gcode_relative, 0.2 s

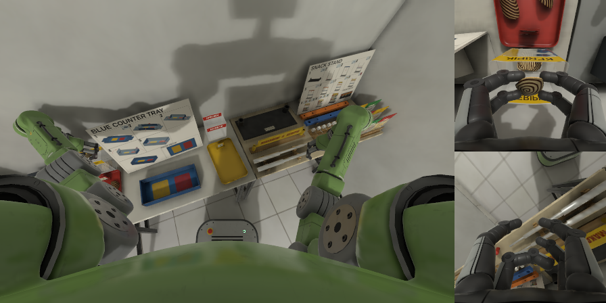R 429 -398 161, 0 0 -100, 26 97 0, 26, tips 18 -21 146, 18 22 146, -18 17 145, -18 22 97. L 438 655 120, 0 0 -100, -31 95 0, 20, tips 18 21 129, 18 -15 128, -18 -22 131, -18 21 131. Base. Head 0 62. Camera 98 2 817, 47 0 -88, 0 -100 0

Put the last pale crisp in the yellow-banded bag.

T1 G91 G1 X0.0 Y0.0 Z0.0 A0.0 B0.0 C0.0 S26.6
T2 G91 G1 X1.3 Y-1.1 Z0.5 A0.0 B0.0 C0.0 S19.7
